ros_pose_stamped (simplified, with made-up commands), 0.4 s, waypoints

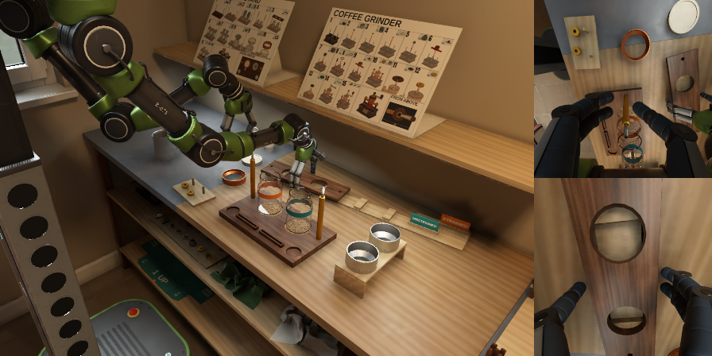R 718 -258 848, 0 0 -100, -98 -17 0, 103, tips 0 -61 145, 12 59 146, -12 59 147. L 511 -150 1039, -3 0 -100, 98 -22 -3, 26, tips 0 22 145, 12 -21 147, -12 -21 146. Base. Camera -253 -1091 1623, 59 62 -52, 73 -68 0
right_pose: {position: {x: 0.7182, y: -0.2575, z: 0.8480}, orientation: {x: -0.766, y: 0.643, z: -0.001, w: 0.002}}
right_gripper: {position: 0.1031}
right_thumb: {thumb_x: 0.0000, thumb_y: -0.0608, thumb_z: 0.1453}
right_index: {index_x: 0.0115, index_y: 0.0593, index_z: 0.1464}
right_middle: {middle_x: -0.0115, middle_y: 0.0595, middle_z: 0.1466}
left_pose: {position: {x: 0.5109, y: -0.1501, z: 1.0392}, orientation: {x: -0.780, y: -0.625, z: 0.013, w: 0.009}}
left_gripper: {position: 0.0257}
left_thumb: {thumb_x: 0.0000, thumb_y: 0.0220, thumb_z: 0.1450}
left_index: {index_x: 0.0115, index_y: -0.0209, index_z: 0.1468}
left_middle: {middle_x: -0.0115, middle_y: -0.0206, middle_z: 0.1462}
base: {forward: 0.0000, left: 0.0000, turn_left: 0.000}

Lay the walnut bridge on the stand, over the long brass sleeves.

right_pose: {position: {x: 0.7181, y: -0.2573, z: 0.8485}, orientation: {x: -0.766, y: 0.642, z: -0.004, w: 0.004}}
right_gripper: {position: 0.0849}
right_thumb: {thumb_x: 0.0000, thumb_y: -0.0498, thumb_z: 0.1453}
right_index: {index_x: 0.0115, index_y: 0.0483, index_z: 0.1464}
right_middle: {middle_x: -0.0115, middle_y: 0.0495, middle_z: 0.1466}
left_pose: {position: {x: 0.5111, y: -0.1505, z: 1.0398}, orientation: {x: -0.783, y: -0.622, z: 0.013, w: 0.015}}
left_gripper: {position: 0.0368}
left_thumb: {thumb_x: 0.0000, thumb_y: 0.0280, thumb_z: 0.1460}
left_index: {index_x: 0.0115, index_y: -0.0269, index_z: 0.1468}
left_middle: {middle_x: -0.0115, middle_y: -0.0266, middle_z: 0.1472}
